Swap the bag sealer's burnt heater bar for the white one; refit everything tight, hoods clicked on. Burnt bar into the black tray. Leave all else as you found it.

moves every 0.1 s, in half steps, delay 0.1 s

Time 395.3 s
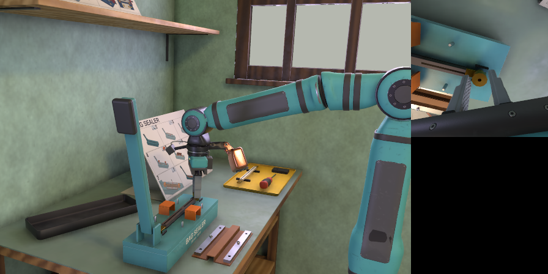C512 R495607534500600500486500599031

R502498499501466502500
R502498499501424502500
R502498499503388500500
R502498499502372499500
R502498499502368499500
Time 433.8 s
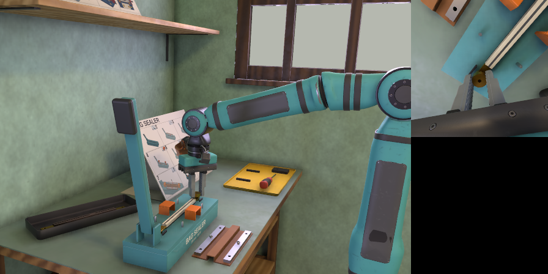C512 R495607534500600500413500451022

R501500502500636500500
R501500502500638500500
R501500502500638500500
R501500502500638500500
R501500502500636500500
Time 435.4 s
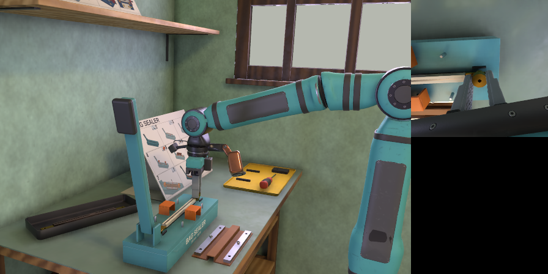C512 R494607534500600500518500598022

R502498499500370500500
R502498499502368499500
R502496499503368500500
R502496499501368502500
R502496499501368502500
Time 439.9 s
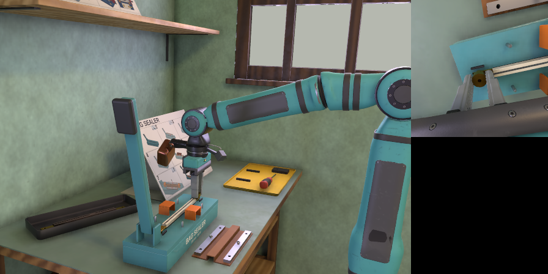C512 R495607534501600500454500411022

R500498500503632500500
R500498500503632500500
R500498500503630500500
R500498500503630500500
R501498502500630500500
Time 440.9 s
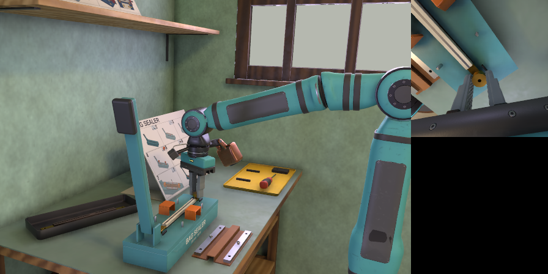C512 R495607534500600500439500579022

R502498499500630500500
R503496500500598500500
R503496500500556500500
hold
hold
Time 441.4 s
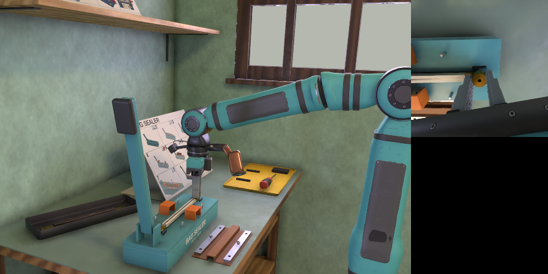C512 R495607534500600500516500599022

hold
R502496499500454500510
R502496499500410500509
R502498499500376500500
R502498499500370500500
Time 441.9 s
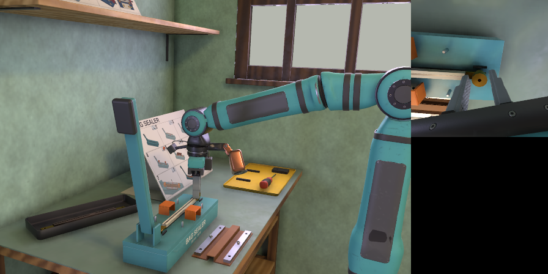C512 R495607534500600500497500600031

R502498499500368500500
R502498499501368502500
R503498500503368500500
R503498500503368500500
R502498499502368499500
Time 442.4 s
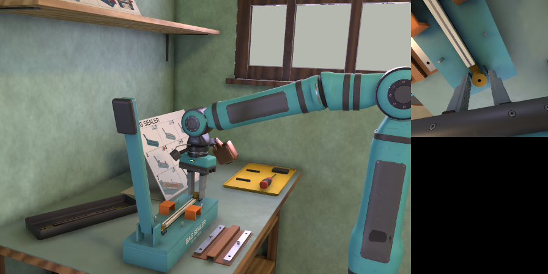C512 R495607534500600500420500560031

R502498499500368500500
R502498499500370500500
R503496500500370500500
R502498499500370500500
R502498499500368500500
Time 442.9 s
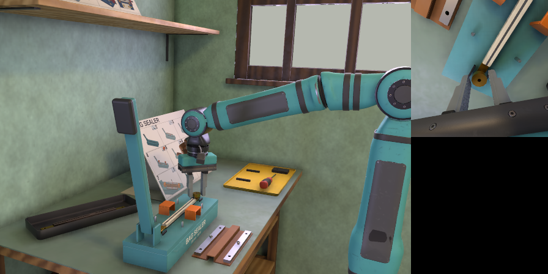C512 R495607534501600500411501455031

R502498499498368501500
R503496500498368501500
R503498500498370501500
R502498499500370500500
R502498499500370500500
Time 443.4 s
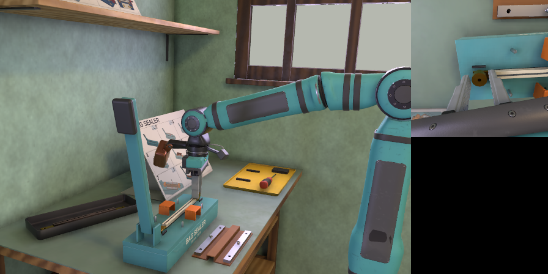C512 R495607534500600500491500400031

R502498499500368500500
R503498500500368500500
R503498500500368500500
R500496500499370498500
R500496500499370498500
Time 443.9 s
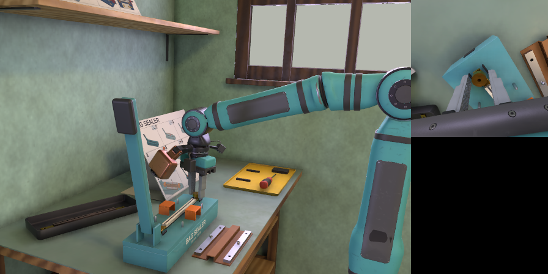C512 R495607534500600501579501439031

R500498500499370498500
R503498500500368500500
R502498499500370500500
R502498499500400500500
R502498499499444498500
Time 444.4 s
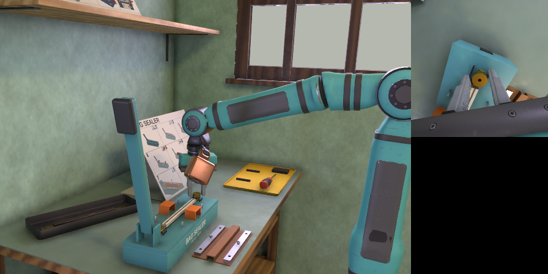C512 R495607534500600501597500524031

hold
hold
hold
R502498499502546499469
R502498499501590502500
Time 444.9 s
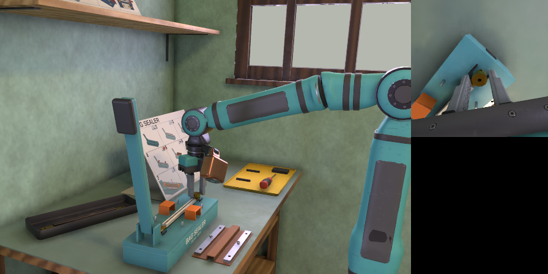C512 R495607534500600500583500556031

R502498499501624502500
R502498499501632502500
R502498499501632502500
R502498499501632502500
R502498499501632502500
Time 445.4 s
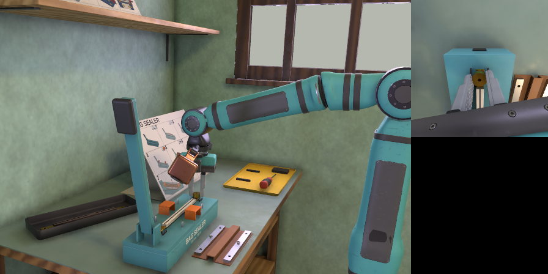C512 R495607534501600500597500477022

R502498499501632502500
R502498499501632502500
R502498499501630502500
R502498499501630502500
R502498499501630502500
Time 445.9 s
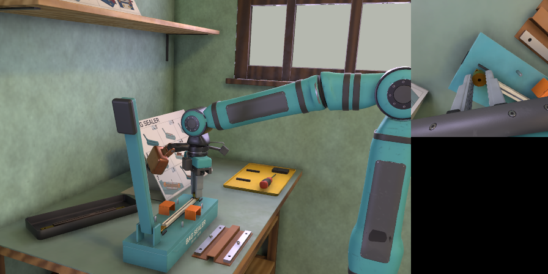C512 R495607534501600500532500405022

R502498499501632502500
R502498499503632500500
R502498499503632500500
R502498499503630500500
R502498499503630500500
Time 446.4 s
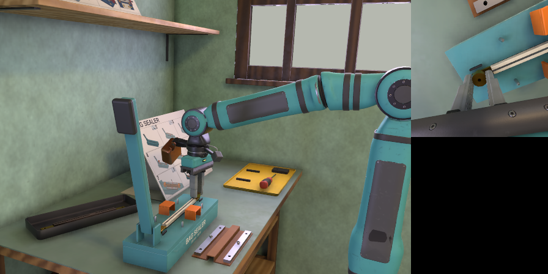C512 R495607534500600500437500422022

R502498499501632502500
R502498499500632500500
R502498499500632500500
R502498499500630500500
R502498499500632500500
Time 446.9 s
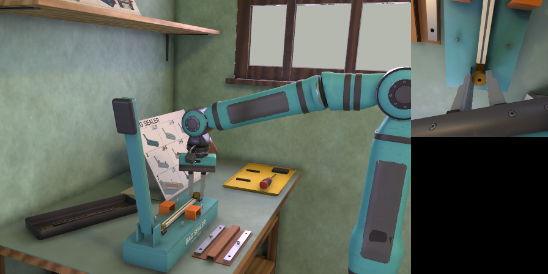C512 R495607534500600501401500511022

R502498499500632500500
R502498499501632502500
R502498499501630502500
R502498499501630502500
R502498499498630501500
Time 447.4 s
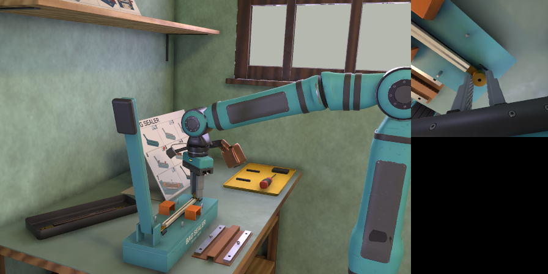C512 R495607534500600501457499590022

R502498499498600501500
R502498499498556501500
hold
hold
hold
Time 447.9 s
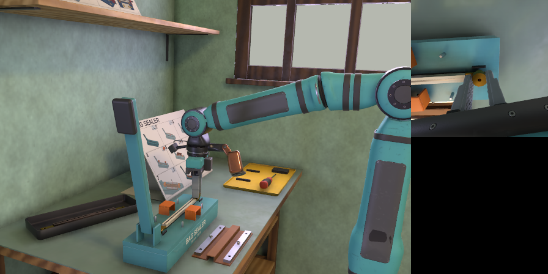C512 R495607534501600501520499598022

R502498499500456500510
R502498499500410500509
R502498499500376500500
R502498499500370500500
R502498499500368500500
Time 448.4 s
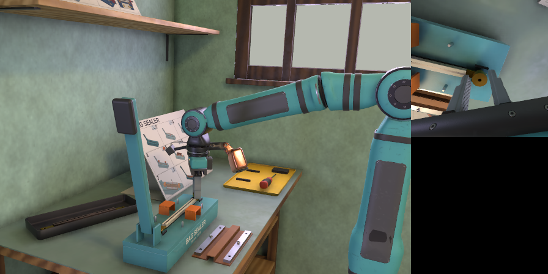C512 R495607534501600501488499599031

R502498499500368500500
R502498499500368500500
R502498499500370500500
R502496499500370500500
R502496499500368500500
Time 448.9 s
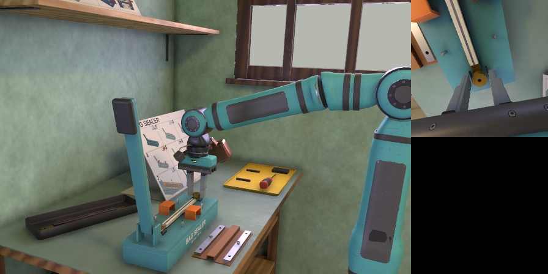C512 R495607534500600500406500533031

R503496500501368502500
R503498500501368502500
R503498500501370502500
R502498499500370500500
R502498499500370500500
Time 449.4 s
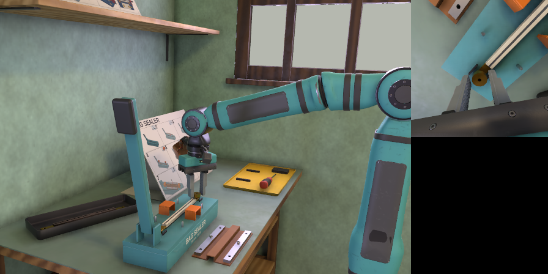C512 R495607534500600501422500438031

R502498499500368500500
R502498499500368500500
R502498499500368500500
R501498502500370500500
R501498502500370500500
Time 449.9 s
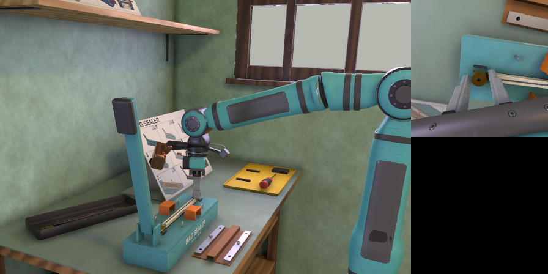C512 R495607534500600501500501400031

R503498500499370498500
R502496499499368498500
R502496499499368498500
R502498499500368500500
R502498499500370500500
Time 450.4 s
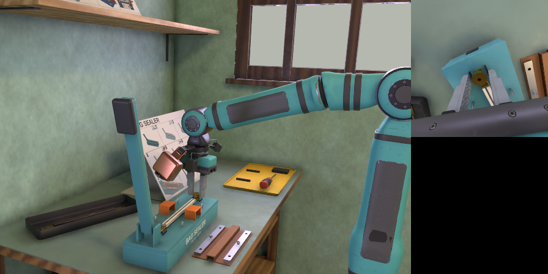C512 R495607534500600501585500447031

R502498499499370498500
R502498499500370497500
R500498500500400497500
R502498499500444500500
hold
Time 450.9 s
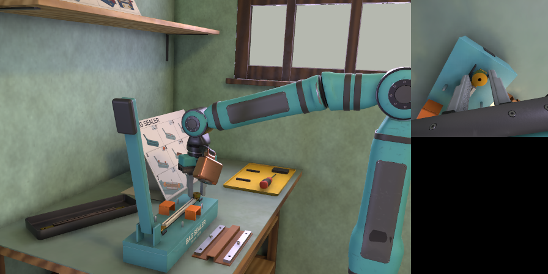C512 R495607534500600501587500549031

R503498500
hold
R502498499500502500469
R502498499500532500500
R502498499500576500500
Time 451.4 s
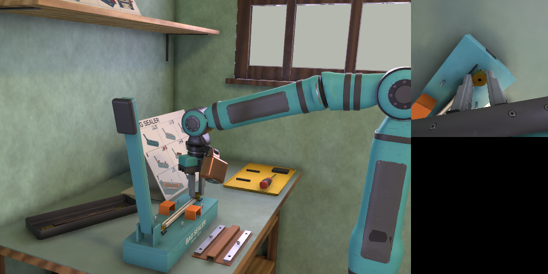C512 R495607534500600500584500555022

R502498499500614500500
R502498499500628500500
R502498499500630500500
R502498499501630502500
R502498499501632502500
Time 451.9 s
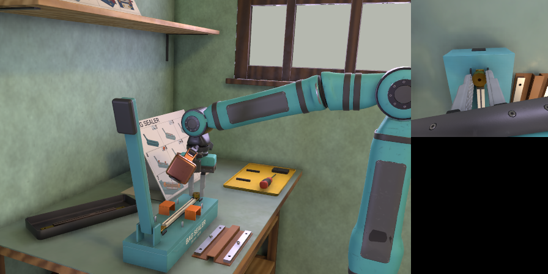C512 R495607534500600500596500473022

R502498499501632502500
R502498499501632502500
R502498499501632502500
R502498499501632502500
R502498499501630502500
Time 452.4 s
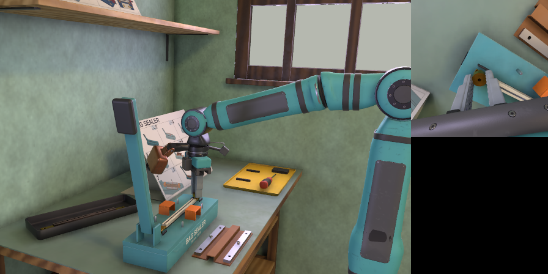C512 R495607534501600500528500404022

R502498499501630502500
R502498499501630502500
R502498499501632502500
R502498499503632500500
R502498499503632500500
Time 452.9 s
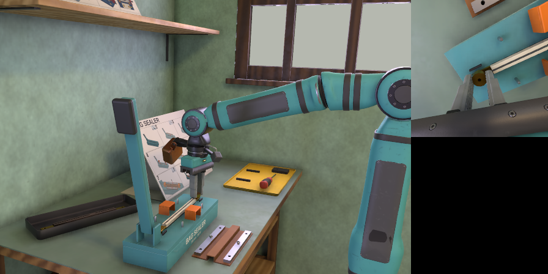C512 R495607534500600500434500425022

R502498499500630500500
R502498499500630500500
R502498499500632500500
R502498499500632500500
R502498499500632500500
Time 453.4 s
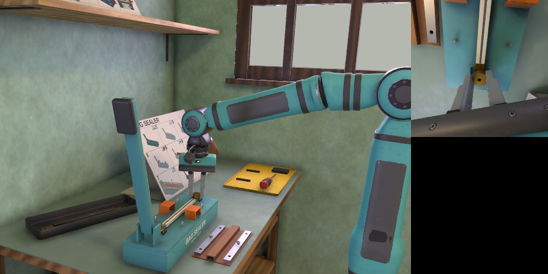C512 R495607534500600500400500505022

R502498499500630500500
R502498499501630502500
R502498499501632502500
R502498499501632502500
R502498499500632500500
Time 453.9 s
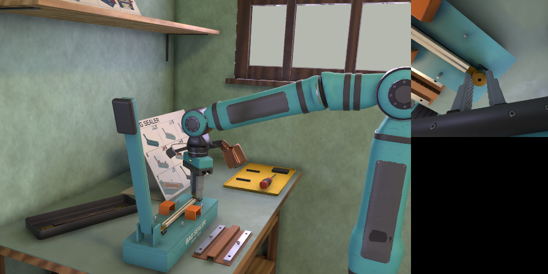C512 R495607534500600501451499587022

R502498499498610501500
R502498499498568501500
hold
R502498499500506500500
hold
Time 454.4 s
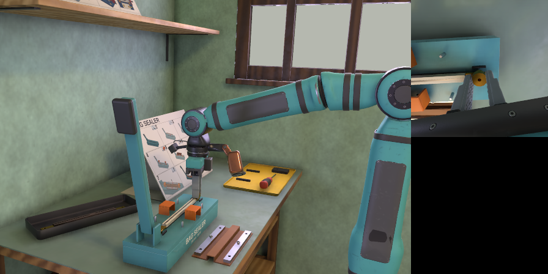C512 R495607534501600501519499598022

hold
hold
R502498499500454500510
R502498499500410500509
R502498499500374500500
R502498499500368500500
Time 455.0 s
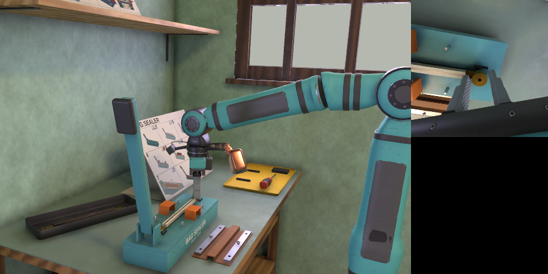C512 R495607534500600501487500599031

R502498499500366500500
R502496499500368500500
R502496499500368500500
R503496500500368500500
R503498500502366499500
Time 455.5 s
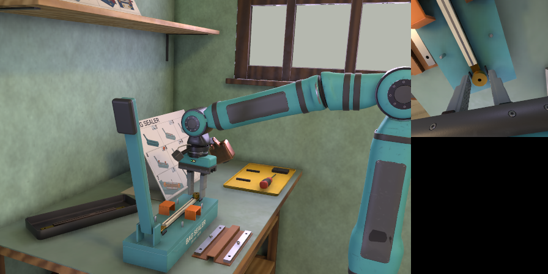C512 R495607534500600500414500550031

R502498499501366502500
R502498499501366502500
R502498499500368500500
R503498500500368500500
R500498500500368500500
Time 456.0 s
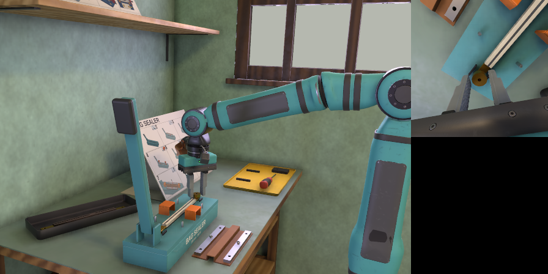C512 R495607534501600501417501444031

R502498499500366500500
R502498499500366500500
R503498500500368500500
R503496500500368500500
R503496500500368500500
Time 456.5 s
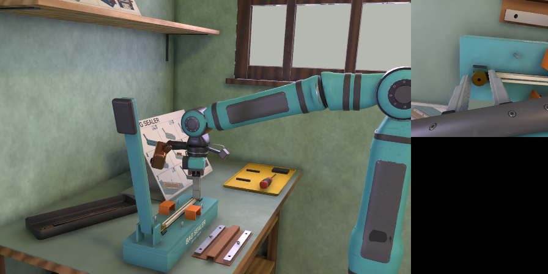C512 R495607534501600501495501400031

R502498499499366498500
R502498499499366498500
R500498500499368498500
R502498499499372498500
R503498500499408498500
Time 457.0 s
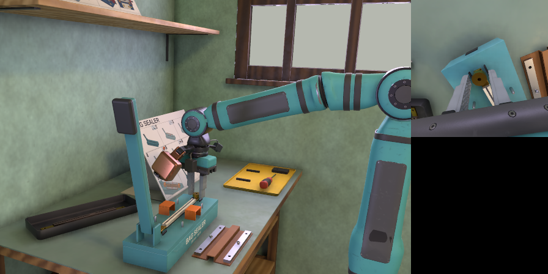C512 R495607534500600501588500452031

hold
hold
hold
R500498500500500500500
hold
hold
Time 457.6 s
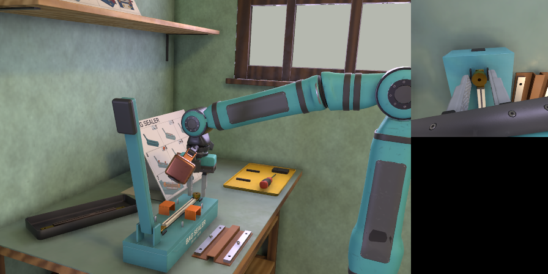C512 R495607534501600501598500481031

R502498499500546503469
R502498499500590503500
R502498499500626503500
R502498499500632500500
R502498499500634500500
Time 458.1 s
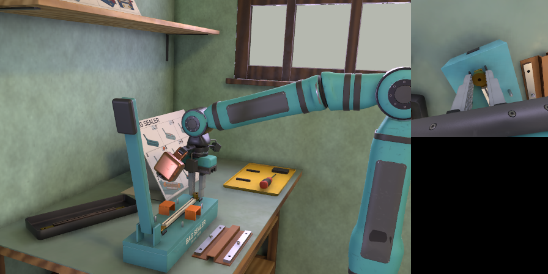C512 R495607534500600500587500451022

R502498499501632502500
R502498499500632503500
R502498499501632502500
R502498499501634502500
R502498499501632502500
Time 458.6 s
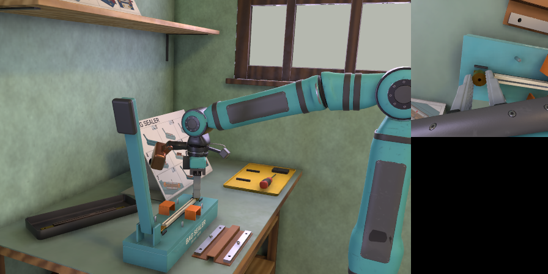C512 R495607534500600500494500400022

R502498499501632502500
R502498499500632500500
R502498499500632500500
R502498499500632500500
R502498499500632500500
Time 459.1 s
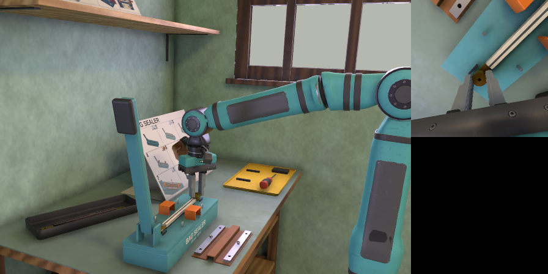C512 R495607534500600500412500453022

R502498499500634500500
R502498499500634500500
R502498499500634500500
R502498499501634502500
R502498499498626501500
